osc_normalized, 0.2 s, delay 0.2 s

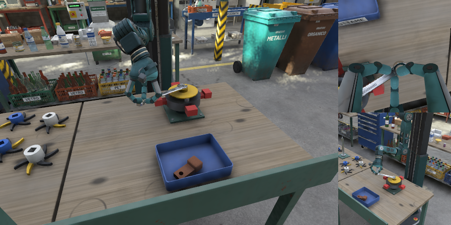R 396 43 121, 13 -9 -99, -38 -92 3, 15, tips 0 -17 135, 12 7 133, -14 8 135. Base. Camera 977 186 478, -82 -7 -57, -7 100 -3

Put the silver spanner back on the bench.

[0.033, 0.022, -0.001, 0.004, 0.001, 0.053, 1.00, 0.000, 0.000, 0.000, 0.000, 0.000, 0.000, 0.000, 0.000, 0.000, 0.000, 0.000, 0.000]
